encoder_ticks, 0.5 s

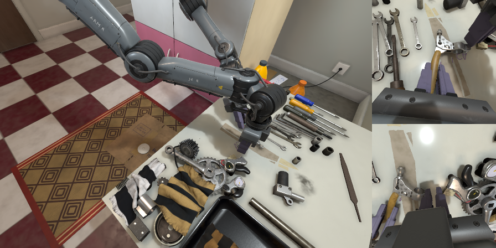R joints 38 2 -7 53 37 -93 -22, 620 -293 38, -2 -8 -100, -18 -98 8, 12. L joints 44 -6 -64 47 -20 -27 -137, 614 -172 20, 50 -49 -71, -71 -70 -1, 16. Torso joints 91. Base. Camera 522 -655 551, -18 60 -78, 95 31 2
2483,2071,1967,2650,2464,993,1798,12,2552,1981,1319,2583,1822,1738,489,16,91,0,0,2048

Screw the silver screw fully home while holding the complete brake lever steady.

2497,2071,1985,2628,2450,997,1795,12,2551,1973,1318,2575,1835,1737,492,0,91,0,0,2048
